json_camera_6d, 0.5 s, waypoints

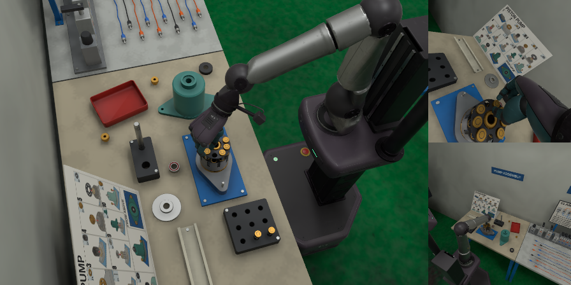R -19 20 1161, -6 51 86, -72 58 -39, 8, tips 15 31 124, 16 64 125, 7 45 62, -10 43 56, -22 42 50. Base. Camera 2022, 4 -49 -87
{"arm": {"position": [-0.019, 0.020, 1.161], "rotation": [0.696, 0.640, -0.326, -0.715, 0.578, -0.393], "gripper": 0.008, "thumb": [0.015, 0.031, 0.124], "index": [0.016, 0.064, 0.125], "middle": [0.007, 0.045, 0.062], "ring": [-0.010, 0.043, 0.056], "little": [-0.022, 0.042, 0.050]}, "base": [0.000, 0.000, 0.000]}

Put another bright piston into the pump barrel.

{"arm": {"position": [-0.015, 0.016, 1.143], "rotation": [0.696, 0.640, -0.326, -0.715, 0.578, -0.392], "gripper": 0.013, "thumb": [0.015, 0.027, 0.123], "index": [0.016, 0.065, 0.125], "middle": [0.007, 0.045, 0.063], "ring": [-0.010, 0.043, 0.056], "little": [-0.021, 0.041, 0.052]}, "base": [0.000, 0.000, 0.000]}
